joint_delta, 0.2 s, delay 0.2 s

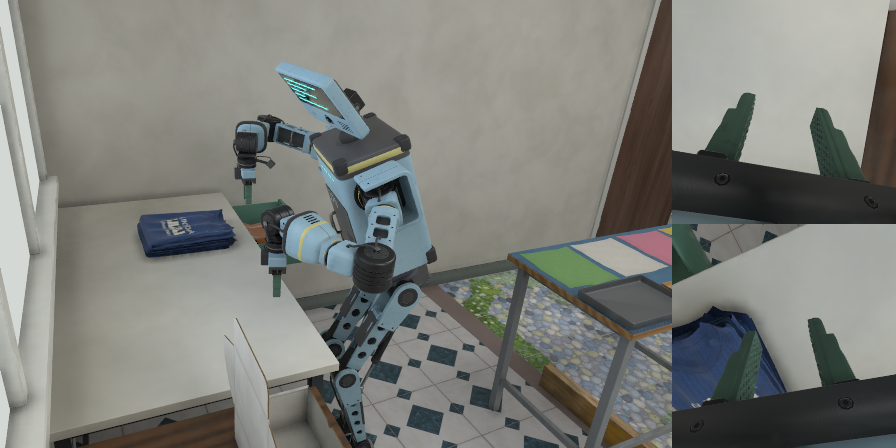R joints 117 54 -88 127 98 -93 73, 382 -218 1044, 0 1 -100, 0 100 1, 42. L joints 87 70 -66 130 85 -97 48, 368 315 981, 1 0 -100, 17 99 1, 49. Torso joints 459. Base. Camera 605 1619 1769, -27 -87 -40, -96 27 6

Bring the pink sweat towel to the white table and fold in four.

R500500500501500500501500 L500500500500500500500500 B504566551
